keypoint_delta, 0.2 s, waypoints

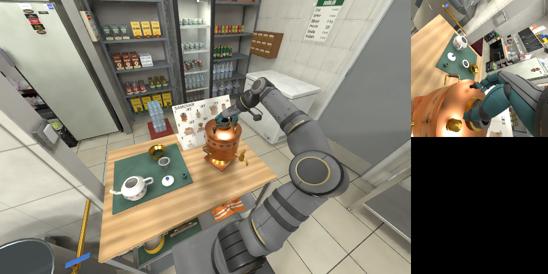R 97 381 518, 2 97 25, -100 0 8, 56, tips 12 6 105, 17 74 105, 3 74 106. Base. Camera 1559, 0 66 75, 100 0 0

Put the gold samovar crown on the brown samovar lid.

R434511474526498503476498507t500482498i500517498m500517499 B500500500
